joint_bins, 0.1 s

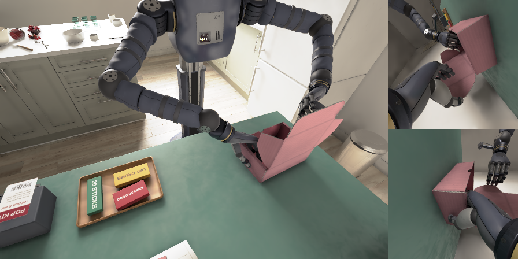R joints 65 39 -86 92 78 -25 -66, 603 -57 896, 66 12 -74, -18 98 0, 3, tips 14 40 123, 22 58 124, 4 57 125, -12 57 121, -28 57 109. L joints 67 64 -92 103 36 15 -48, 607 192 1008, 96 -23 -17, 23 97 0, 64, tips 15 -8 124, 21 -86 125, 4 -87 125, -13 -87 121, -28 -90 109. Torso joints 734. Base. Camera 877 -373 1419, -67 26 -70, 37 93 0

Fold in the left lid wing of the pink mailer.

128 128 128 128 127 128 129 1 127 125 130 128 129 128 128 128 128 129 129 128 128 128 128 128 128 128 128 128 128 128 171 128 128 128 128 128 128 128 128 128 128 128 128 128 128 128 128 128 128 128
